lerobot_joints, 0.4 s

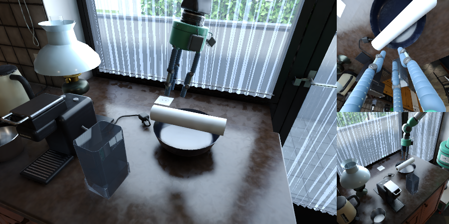R joints 22 2 41 87 14 44 -125, 681 -214 237, 18 11 -98, -98 -3 -18, 44. Torso joints 223. Camera 519 314 519, 27 -79 -55, -94 -33 1
{"j1.pos": 22.4, "j2.pos": 2.1, "j3.pos": 40.5, "j4.pos": 87.4, "j5.pos": 14.1, "j6.pos": 43.8, "j7.pos": -124.6, "grip.pos": 35, "t1.pos": 223.5}

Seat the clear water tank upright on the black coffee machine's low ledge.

{"j1.pos": 16.0, "j2.pos": 8.3, "j3.pos": 39.6, "j4.pos": 79.7, "j5.pos": 20.8, "j6.pos": 49.7, "j7.pos": -147.3, "grip.pos": 35, "t1.pos": 223.5}
